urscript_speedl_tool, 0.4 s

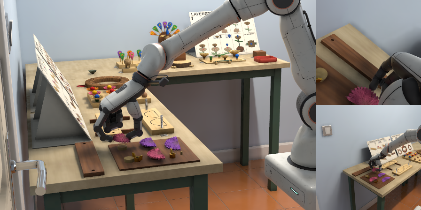R -135 539 1564, -2 100 0, -96 -2 -29, 23, tips 23 35 155, 24 98 156, 9 62 91, -14 58 81, -31 59 74. Base. Camera 562, -1 26 97, 100 3 0

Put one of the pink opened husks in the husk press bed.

speedl(in_tool([-0.144, -0.087, -0.106, 0.00, 0.00, 0.02]), a=5)
rq_move(239)
set_thumb([0.000, 0.000, 0.000])
set_index([0.000, 0.000, 0.000])
set_middle([0.000, 0.003, -0.003])
set_ring([-0.001, 0.002, -0.002])
set_little([-0.001, 0.001, -0.003])
set_base([0.000, 0.000, 0.000])
